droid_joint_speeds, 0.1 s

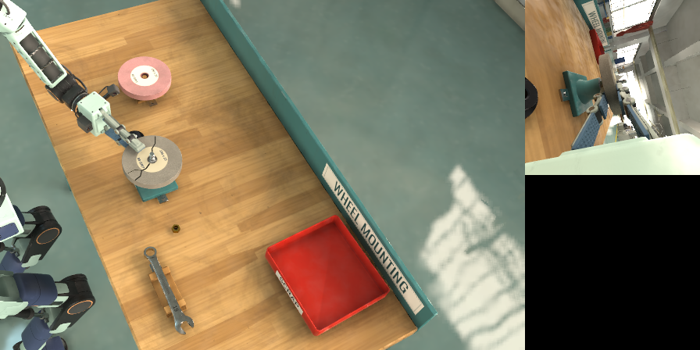R joints -55 48 -24 127 -67 75 76, 423 -72 95, 31 -95 -1, 0 -1 100, 20. Torso joints 283. Camera 108 -882 1324, 38 40 -83, 84 -53 13

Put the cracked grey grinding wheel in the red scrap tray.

[-0.03, 0.13, -0.04, -0.04, 0.00, 0.12, 0.05, 1.00, -0.001]
